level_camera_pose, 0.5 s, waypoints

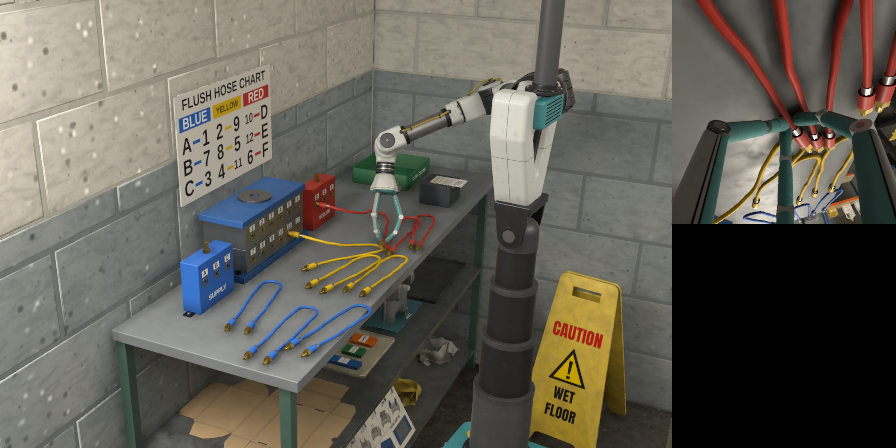R 144 1017 2355, -7 88 -48, 43 -41 -81, 3, tips 0 1 197, 12 11 198, -3 5 201. Base. Camera 1027, 0 38 93, 100 -1 0
R536754839493588452543459419003t500500500i500500500m500500500 B500500500

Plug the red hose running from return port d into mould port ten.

R536753850494588452543459419048t500521490i471479486m533479480
